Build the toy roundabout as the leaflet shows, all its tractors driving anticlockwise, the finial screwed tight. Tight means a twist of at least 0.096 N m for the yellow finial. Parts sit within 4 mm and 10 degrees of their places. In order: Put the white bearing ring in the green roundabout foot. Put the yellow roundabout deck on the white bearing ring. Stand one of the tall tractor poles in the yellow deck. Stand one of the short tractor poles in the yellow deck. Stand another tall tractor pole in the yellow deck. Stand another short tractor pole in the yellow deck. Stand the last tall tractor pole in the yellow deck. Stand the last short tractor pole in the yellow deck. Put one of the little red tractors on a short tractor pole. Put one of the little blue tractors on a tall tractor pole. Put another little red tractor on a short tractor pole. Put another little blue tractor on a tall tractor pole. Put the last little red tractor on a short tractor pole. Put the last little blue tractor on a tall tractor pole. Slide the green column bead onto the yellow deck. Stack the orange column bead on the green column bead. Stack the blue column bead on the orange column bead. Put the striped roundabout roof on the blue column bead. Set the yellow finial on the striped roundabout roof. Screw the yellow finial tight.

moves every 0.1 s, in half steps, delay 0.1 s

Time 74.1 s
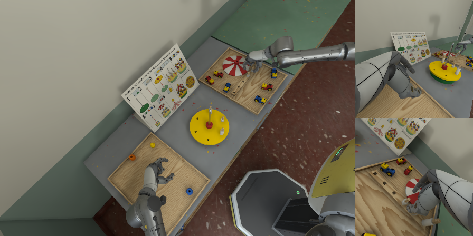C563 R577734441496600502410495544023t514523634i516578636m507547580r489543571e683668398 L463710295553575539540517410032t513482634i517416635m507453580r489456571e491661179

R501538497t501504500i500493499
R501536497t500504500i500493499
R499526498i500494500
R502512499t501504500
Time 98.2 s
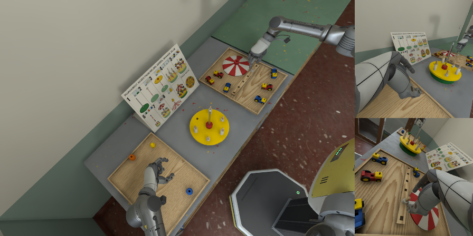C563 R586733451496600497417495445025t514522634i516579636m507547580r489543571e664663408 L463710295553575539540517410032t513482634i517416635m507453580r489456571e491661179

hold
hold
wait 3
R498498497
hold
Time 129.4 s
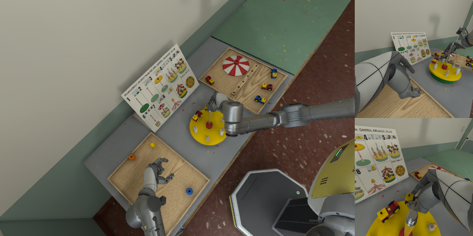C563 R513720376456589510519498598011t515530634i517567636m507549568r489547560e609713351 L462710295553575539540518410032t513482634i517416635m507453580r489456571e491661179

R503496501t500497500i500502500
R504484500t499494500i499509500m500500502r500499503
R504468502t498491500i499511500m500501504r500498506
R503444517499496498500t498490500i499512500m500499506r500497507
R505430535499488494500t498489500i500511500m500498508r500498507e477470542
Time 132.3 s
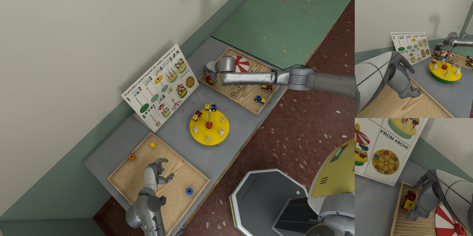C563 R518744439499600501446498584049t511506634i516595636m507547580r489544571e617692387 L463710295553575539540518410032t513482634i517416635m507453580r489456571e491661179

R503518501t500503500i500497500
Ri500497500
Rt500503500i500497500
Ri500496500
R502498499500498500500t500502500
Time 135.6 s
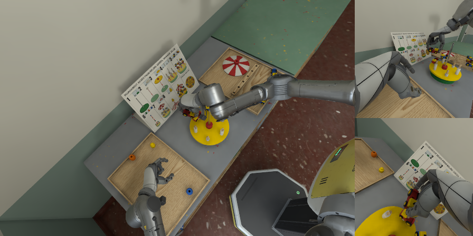C563 R487706355498600501408498539036t512512634i516581635m507549567r489546560e590687374 L462710295553575539540518410032t513482634i517416635m507453580r489456571e491661179

R562490418499478498500t501515498
R579504433498480501500t501515498
R584524446497482499500t501514499e553536505
R572552461499486498500t501514499
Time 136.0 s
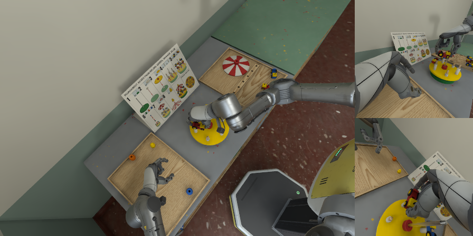C563 R501707339497600500403497525036t512512634i516581635m507549567r489546560e598694373 L463710295553575539540518410032t513482634i517416635m507453580r489456571e491661179

R552572473499490498500t501514499
R527566486t501515499
R511546495499498498500t501515499
R504524500t501515499
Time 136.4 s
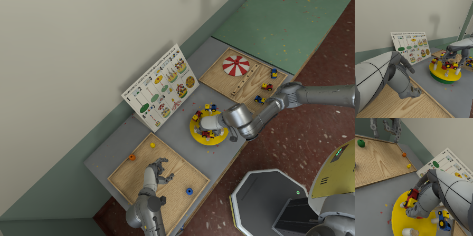C563 R508720336498600500402498520036t512512634i516581635m507549567r489546560e606700372 L462710295553575539540518410032t513482634i517416635m507453580r489456571e491661179

Rt501515499
Rt501515499
Rt501515499
Rt501515499
Rt501515499
Rt501515499
Rt501515499
Rt501515498
Rt501515498
R502502503t501515499
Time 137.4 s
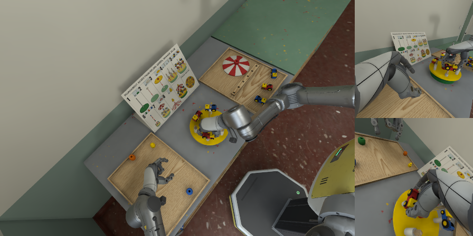C563 R508721336498600500402498520036t512512634i516581635m507549567r489546560e607701372 L462710295553575539540518410032t513482634i517416635m507453580r489456571e491661179

R502508503t501514499
R502512503499500498500t501514499
R501512502t501515499
R501510502t501515499
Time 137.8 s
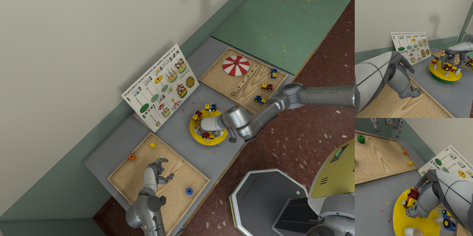C563 R508723336499600500402499520036t512512634i516581635m507549567r489546560e607701372 L462710295553575539540518410032t513482634i517416635m507453580r489456571e491661179

R503512501t501515499
R504518500t501515499
R504522500t501515499
R503520501t501515499
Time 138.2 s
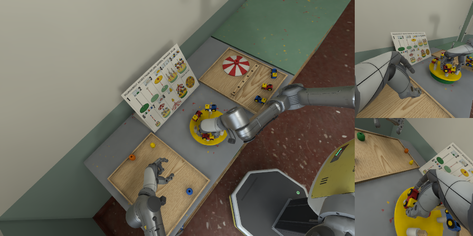C563 R508727336499600500402499520036t512512634i516581635m507549567r489546560e609702371 L462710295553575539540518410032t513482634i517416635m507453580r489456571e491661179

R503518501t501515499
R502512499t501515498
Rt501515498
Rt501515499
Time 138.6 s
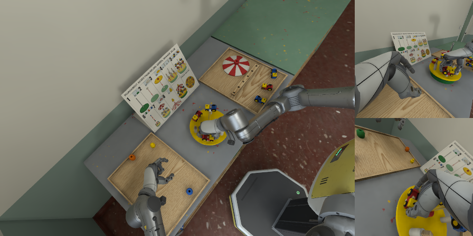C563 R507730336499600500402499520036t512512634i516581635m507549567r489546560e609703370 L462710295553575539540518410032t513482634i517416635m507453580r489456571e491661179

Rt501514499
R503498501500498500500t501512499i501488498
Rt500505500i500496500
Rt500500499i500501500
Rt500499500
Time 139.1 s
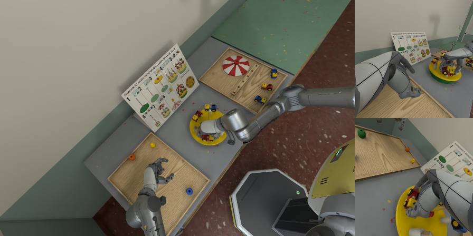C563 R507730336499600500402499519038t512512634i516582636m507549567r489546560e609703370 L462710295553575539540518410032t513482634i517416635m507453580r489456571e491661179

Ri500501500
Rt500499500
Rt499498500i500502500
R504492500t499494500i500507500m500499503r500499503
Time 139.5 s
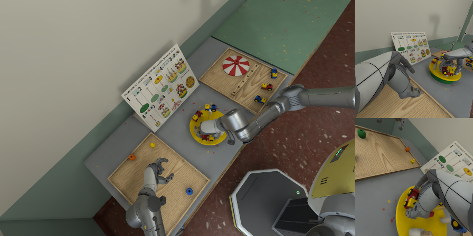C563 R507730336499600500402499519040t512510634i516584636m507549567r489546560e609703370 L462710295553575539540518410032t513482634i517416635m507453580r489456571e491661179

R504482500i500510500m500499506r500498506
R503468501t499497500m500500507r500498508
R503460501t500501500m500500507r500498507e482482513
R503464501t500502500m500500506r500499505
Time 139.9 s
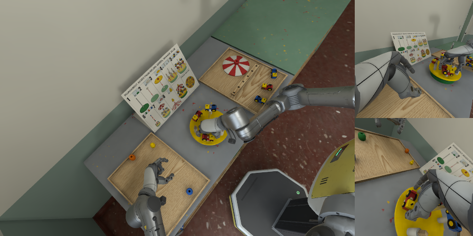C563 R508726336499600500402499519049t511505634i516593636m507548574r489544567e609702371 L463710295553575539540518410032t513482634i517416635m507453580r489456571e491661179

R503474501t500503500m500499505
R502484499r500500502
R502492499
hold
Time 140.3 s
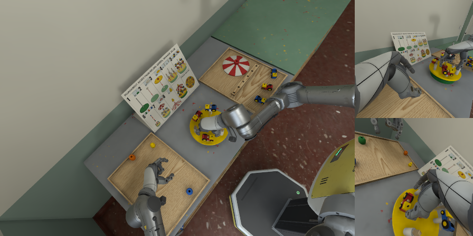C563 R508721336499600500402499519046t512508634i516594636m507547580r489543571e606700372 L462710295553575539540518410032t513482634i517416635m507453580r489456571e491661179

hold
R503484501t500502500i500498500
R503464498t501506500i500494500
R509436485502496499500t501509500i500491500
R518422472503490501500t501510500i500489500
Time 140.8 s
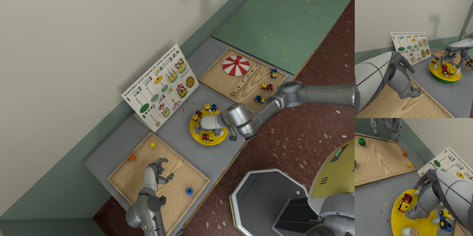C563 R508716336499600500402499519041t512511634i516590636m507547580r489543571e604698373 L462710295553575539540518410032t513482634i517416635m507453580r489456571e491661179

R537444465504480500500t501508500i500495500
R559480466506472499500t500501500i500496500
R575504496507466500500t500501500
R584514533507464500500t500501500e589490561
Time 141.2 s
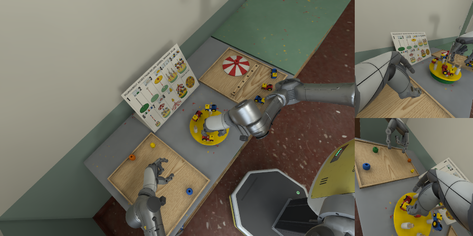C563 R517707329498600504400498503029t513519634i516582636m507547580r489543571e608696378 L462710295553575539540518410032t513482634i517416635m507453580r489456571e491661179

R588522559507466500500t500501500i501497500e608482570
R587524569505468501500t500506499i501493499m500500499r500500498
R585522570505468501500t500501500i500500499m500500501r501500500
R583520571505470501500i499502500r500500501
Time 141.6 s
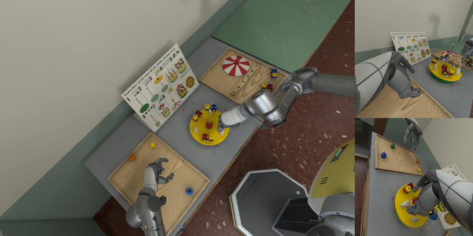C563 R534712342495600509402497478024t514522634i517577635m507547579r489543570e633692392 L463710295553575539540518410032t513482634i517416635m507453580r489456571e491661179

R583522571505470501500r500500501
R583522574505470501500
R583522574504470502500
R581522572505470504500
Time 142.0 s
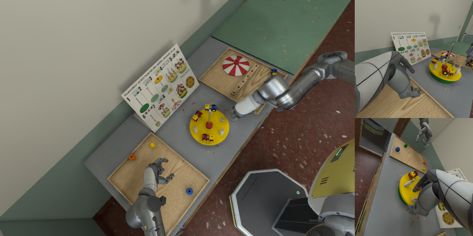C563 R551716358491599512410497457027t514521634i516580635m507547581r489543571e659678401 L463710295553575539541518410032t513482634i517416635m507453580r489456571e491661179

R581522572505470504500
R583522574505470504500
R583522574503470505500
R581522572502470503500
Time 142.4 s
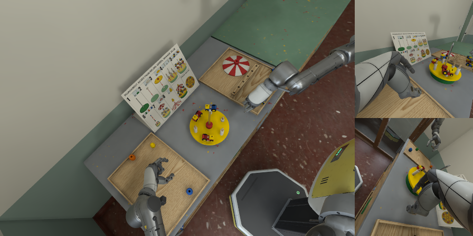C563 R568721373485598513422496437027t514521634i516580635m507547581r489543571e680657404 L463710295553575539540518410032t513482634i517416635m507453580r489456571e491661179

R581526572504470502500
R579532571505472504500
R571542567503474505500
R563550558502478503500
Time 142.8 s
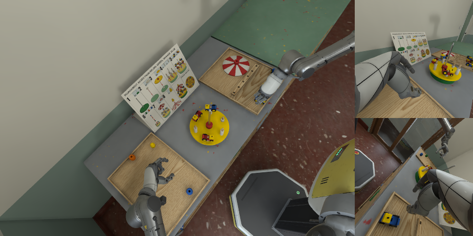C563 R584727389478597512438496422027t514521634i516580635m507547581r489543571e688640405 L463710295553575539540518410032t513482634i517416635m507453580r489456571e491661179

R542546535501484502500
R521538515
R507522503
hold
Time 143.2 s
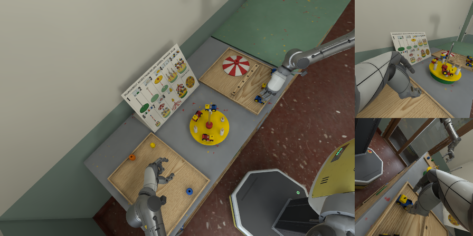C563 R591737395475596510445495416027t514521634i516580635m507547581r489543571e688643404 L463710295553575539540517410032t513482634i517416635m507453580r489456571e491661179

hold
hold
hold
hold
hold
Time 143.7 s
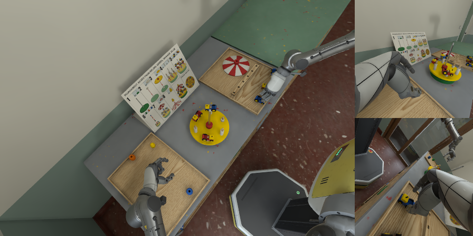C563 R591737395476596510445495416027t514521634i516580635m507547581r489543571e688643404 L463710295553575539540517410032t513482634i517416635m507453580r489456571e491661179

R501500497
hold
hold
hold
R500512500t500504500i500496500
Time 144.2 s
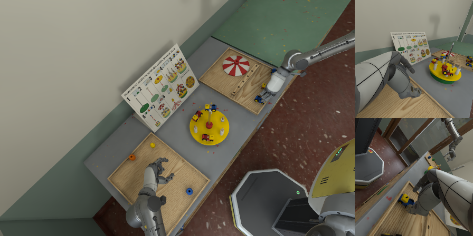C563 R591737395476596510445495416027t514521634i516580635m507547581r489543571e688643404 L463710295553575539540517410032t513482634i517416635m507453580r489456571e491661179

R500528500t501505500i500495500
R502534499t501505500i500495500
R502530499t501504500i500494500
R502516499t500504500i500494500
